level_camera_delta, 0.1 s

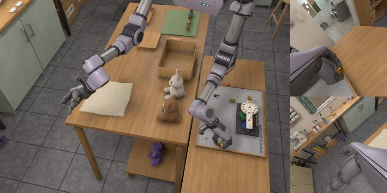R -422 951 809, -55 49 -67, -54 40 74, 96, tips 15 -12 123, 26 105 124, 5 106 125, -16 106 122, -40 102 103. L 304 1236 764, 0 100 0, -91 0 41, 18, tips 15 -30 124, 22 -63 125, 5 -63 125, -12 -42 56, -28 -40 51. Base. Camera 1305, -5 74 67, 100 6 0

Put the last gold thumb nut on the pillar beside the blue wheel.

R500500500t500500500 L532467519501495499485t503481493i499510497m500508496r500500500l500501500 B500500500
